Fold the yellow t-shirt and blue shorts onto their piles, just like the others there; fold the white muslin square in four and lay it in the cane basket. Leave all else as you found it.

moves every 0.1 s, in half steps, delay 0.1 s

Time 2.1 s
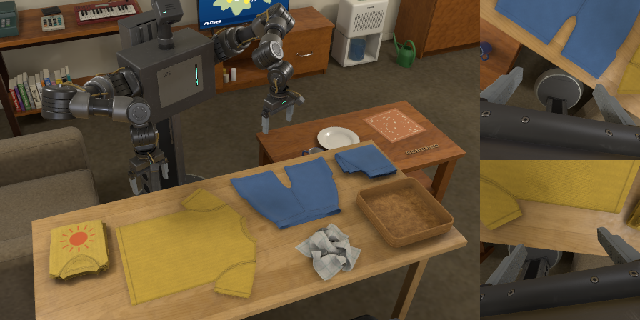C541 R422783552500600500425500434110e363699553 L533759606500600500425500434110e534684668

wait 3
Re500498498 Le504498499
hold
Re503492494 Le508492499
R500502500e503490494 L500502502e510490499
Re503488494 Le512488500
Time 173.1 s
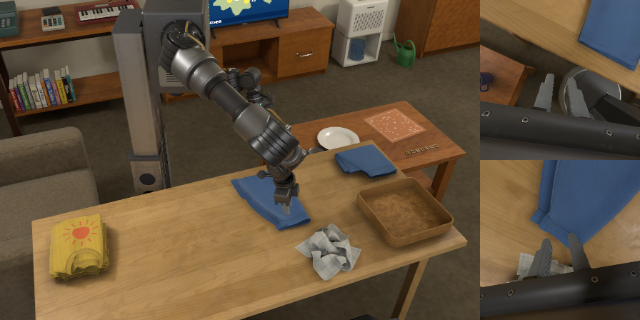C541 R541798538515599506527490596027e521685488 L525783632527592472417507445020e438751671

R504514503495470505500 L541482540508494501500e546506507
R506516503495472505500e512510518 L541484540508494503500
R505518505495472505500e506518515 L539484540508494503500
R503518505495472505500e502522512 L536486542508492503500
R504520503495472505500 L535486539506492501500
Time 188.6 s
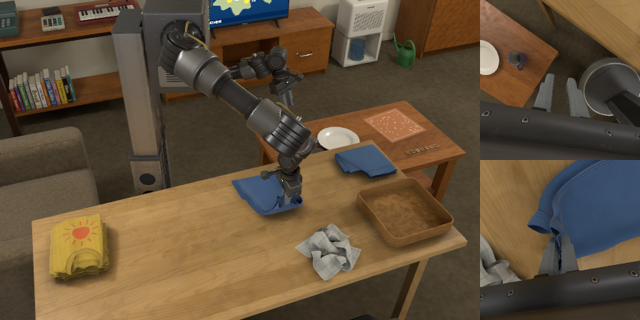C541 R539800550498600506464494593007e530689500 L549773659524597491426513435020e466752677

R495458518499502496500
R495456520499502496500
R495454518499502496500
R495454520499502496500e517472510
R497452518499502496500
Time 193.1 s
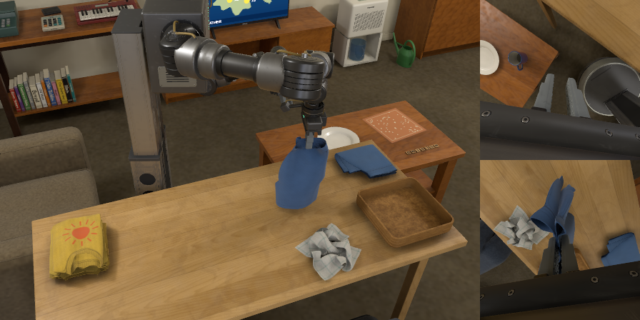C541 R554741553500600500495500600007e536647501 L548773659524597491426513434020e466752677

R502498502 B500500544
R503498507 L499502506 B500500557
B500500564
L499500504500498500500 B500500567
B500500562
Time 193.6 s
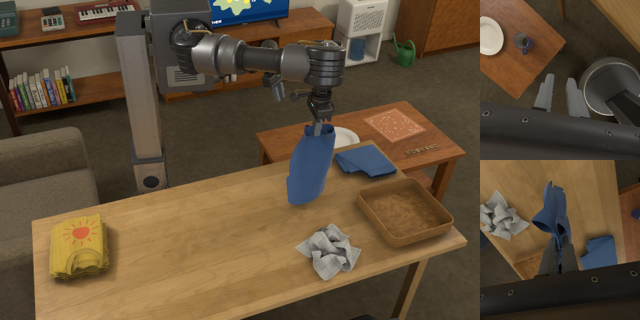C541 R564741574500600500478500598007e554647519 L540773677525597496438513423020e455752681

B500500552
B500500540
B500500522
R499500496 L501500496 B504500507
L501500496500502500500 B514500499
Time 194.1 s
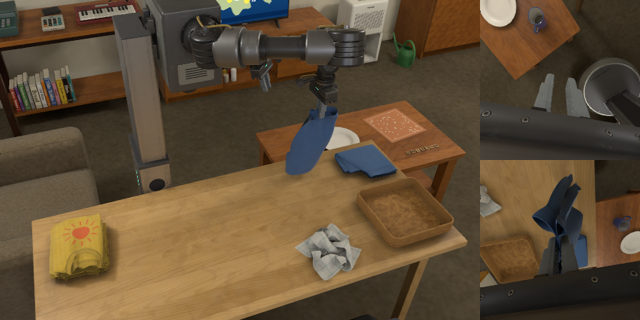C541 R569741596500600499462500592007e570647541 L528773694526597500453513413020e444752683

L503500496 B528500499
B542500500
L511506506 B552500500
B558500500
B559500501
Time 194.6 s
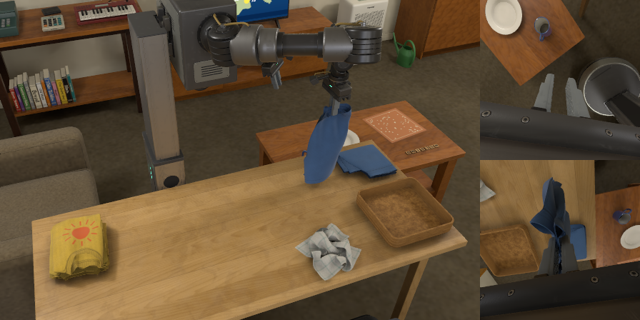C541 R585741601500600500462500592007e585647546 L544772699526597500452513413020e460752688

B555500501
B547500500
B534500500
B520500500
hold
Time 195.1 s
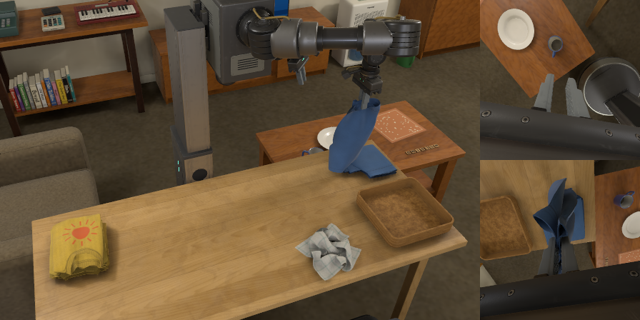C541 R611741611499600500462500592007e610647556 L570773708525597500452513413020e485752698

hold
hold
hold
hold
hold
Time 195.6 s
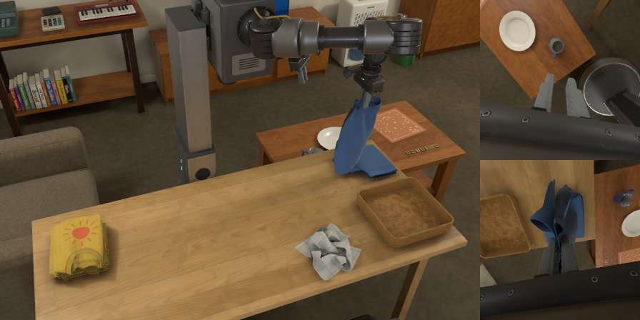C541 R611741611500600500462500592007e612647556 L570772709526597500452513413020e487752698

hold
hold
hold
hold
R502500500
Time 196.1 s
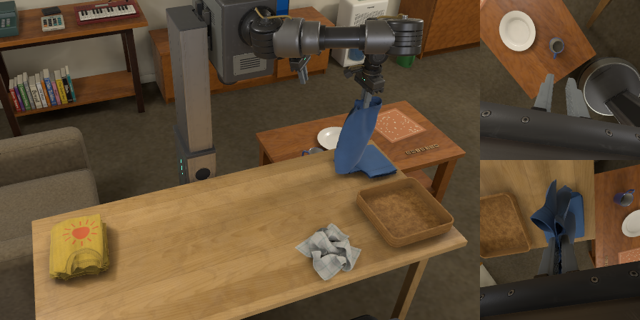C541 R611741611500600500462500592007e612647556 L570773709526597500452513413020e487752698

hold
hold
hold
hold
hold
